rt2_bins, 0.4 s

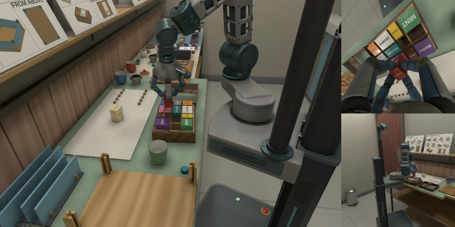R 385 62 166, 13 -20 -97, 81 59 -1, 30, tips 0 -23 157, 23 0 157, 0 25 157, -22 0 156. Base. Camera -86 760 600, 47 -70 -54, -84 -54 -2

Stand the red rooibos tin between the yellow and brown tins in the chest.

0 98 136 117 127 126 104 232 128 128 128 128 128 128 128 128 128 128 128 128 128 128 128
